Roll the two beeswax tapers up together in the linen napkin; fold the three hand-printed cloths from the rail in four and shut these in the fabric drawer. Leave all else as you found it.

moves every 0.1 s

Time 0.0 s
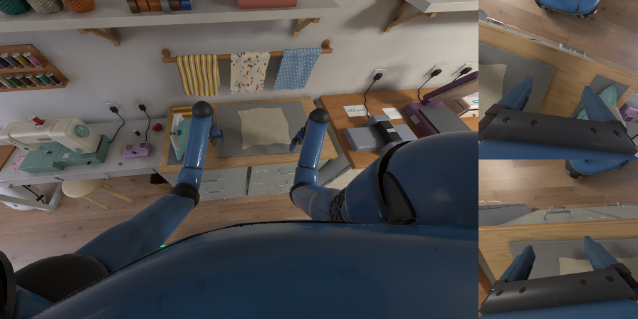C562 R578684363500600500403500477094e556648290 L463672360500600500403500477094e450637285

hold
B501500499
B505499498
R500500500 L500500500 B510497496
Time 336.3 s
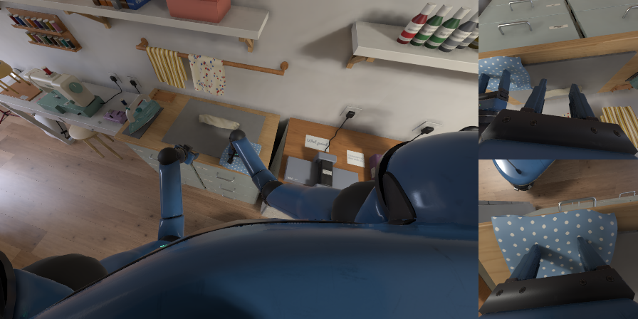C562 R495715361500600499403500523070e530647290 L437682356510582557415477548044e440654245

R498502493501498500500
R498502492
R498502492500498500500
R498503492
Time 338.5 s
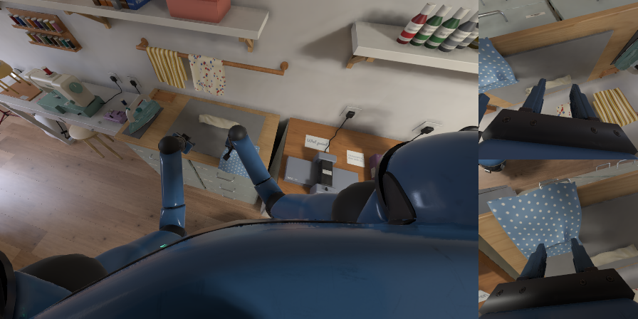C562 R491688366492595530407482532047e533651281 L432669366496577563422458546047e440652254

R492463532516507507500 L491476521505501512500
R491463533515508507500 L491476522505501512500
R490463532515508508500 L491475524506502512500
R489462531514508509500 L492475525507503512500
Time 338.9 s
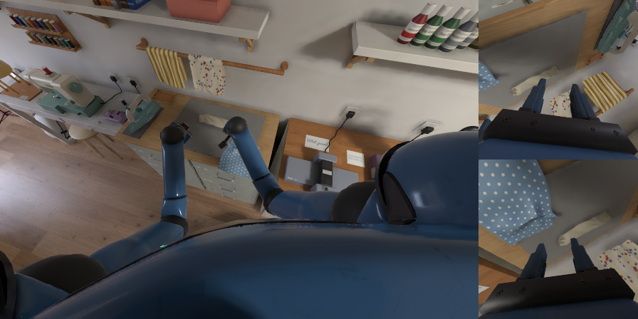C562 R487671380487584552414464537047e531649284 L428658376484570570433441544047e440650261

R487462531513509510500 L492474527507505512500
R485462533512510511500 L491473530507507511500
R483463534512509512500 L491473532507507511500
R482464535512509512500 L492474533508507511500
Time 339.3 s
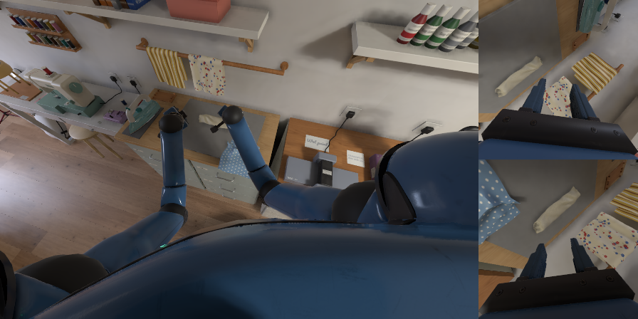C562 R480654396482570569428443540047e527646291 L425646390480558579449425543047e440646271

R481466534512509512500 L493475532508507511500
R481469533511509512500 L494477530508507511500
R482472530510509513500 L496480528507508510500
R482475527508508515500 L497482525507509508500
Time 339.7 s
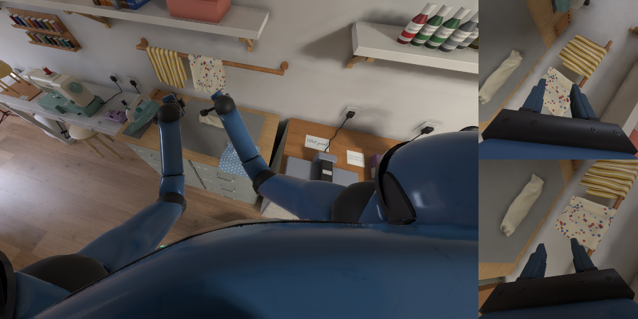C562 R472642408481557580444427539047e521641298 L422638402481548586465415539047e438642279

R482478526507508516500 L497483524507510507500
R482480525506507516500 L498485523506511507500
R482482524506507516500 L499486522505511506500
R483484522506507516500 L499487520506511506500
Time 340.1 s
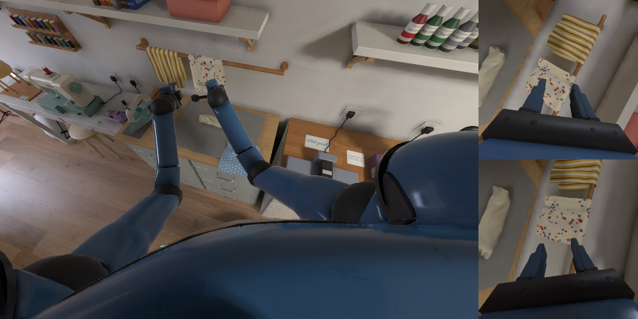C562 R463632421478542588472411535047e517635305 L421630414492537593482408535047e435638285

R485486519505506515500 L500489517506510505500
R487489516505506513500 L500492513504508505500
R490493512504504510500 L501493509503506504500
R493496507502502507500 L501496506503505502500
